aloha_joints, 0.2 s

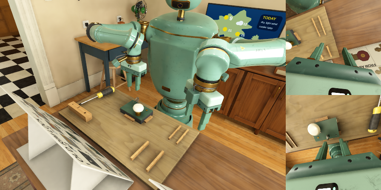R joints 107 17 -85 105 -122 116 50, 424 -19 145, -1 1 -100, -1 -100 -1, 38. L joints 135 53 -117 98 143 -106 43, 503 310 188, 1 -1 -100, 50 86 -1, 60. Torso joints 232. Base. Camera 938 426 551, -66 -50 -56, -62 78 4
[2.349, 0.926, -2.035, 1.706, 2.492, -1.849, 0.753, 0.55, 1.864, 0.303, -1.481, 1.824, -2.126, 2.024, 0.869, 0.35, 0.232, 0.000, 0.000, 0.000]

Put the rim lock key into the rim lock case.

[2.349, 0.926, -2.035, 1.705, 2.492, -1.848, 0.753, 0.55, 1.908, 0.451, -1.477, 1.922, -2.097, 2.051, 0.810, 0.45, 0.232, 0.000, 0.000, 0.000]
